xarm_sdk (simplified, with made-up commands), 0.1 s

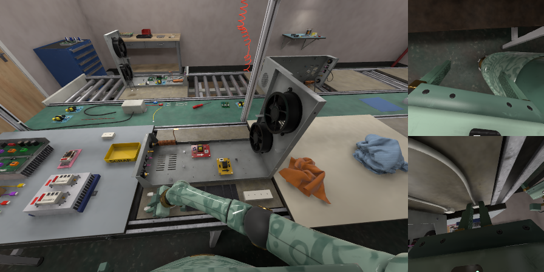R 330 231 816, -3 74 -68, -100 -4 0, 15. L 111 325 674, 37 -11 -92, -26 -97 1, 110. Base. Head -2 45. Camera 119 -2 1471, 71 -2 -71, -3 -100 0
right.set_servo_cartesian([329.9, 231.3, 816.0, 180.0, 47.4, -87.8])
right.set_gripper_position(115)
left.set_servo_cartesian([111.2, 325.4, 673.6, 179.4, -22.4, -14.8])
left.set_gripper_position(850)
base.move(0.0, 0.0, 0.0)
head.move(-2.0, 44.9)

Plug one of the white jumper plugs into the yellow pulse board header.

right.set_servo_cartesian([329.5, 231.0, 822.4, 180.0, 47.4, -87.7])
right.set_gripper_position(0)
left.set_servo_cartesian([111.2, 325.3, 673.7, 179.4, -22.4, -14.8])
base.move(0.0, -0.2, 0.0)
